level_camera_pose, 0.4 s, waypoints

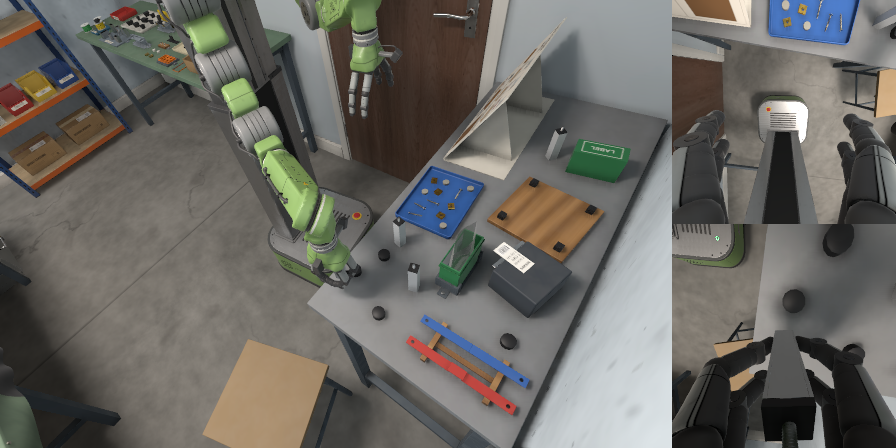R -134 752 419, 0 100 -1, 90 -1 -44, 14, tips 18 -14 145, 18 16 145, -18 4 141, -18 -4 141. L -2 558 855, 0 100 0, -53 0 -85, 126, tips 18 74 147, 18 -74 147, -18 -74 147, -18 74 147. Base. Camera 817, -14 78 61, 98 18 0
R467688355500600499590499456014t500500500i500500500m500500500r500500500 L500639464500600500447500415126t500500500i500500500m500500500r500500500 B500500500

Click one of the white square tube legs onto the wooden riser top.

R467666355500600500590500456000t500539471i500446453m500459463r500541463
